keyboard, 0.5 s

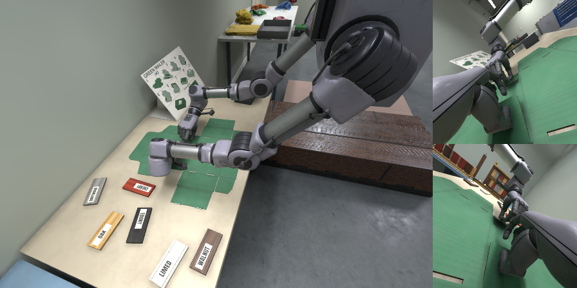R -187 698 762, -17 92 -36, -39 -40 -83, 11, tips 15 28 108, 23 65 109, 5 44 74, -11 40 66, -27 38 60. L -213 689 666, 4 91 41, -8 41 -91, 11, tips 16 -28 108, 23 -65 109, 5 -44 74, -11 -40 66, -27 -38 60. Base. Camera 714, -5 68 73, 100 7 0

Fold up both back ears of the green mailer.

R> z4 thumb 1 -1 0 L> d1 f10 w4
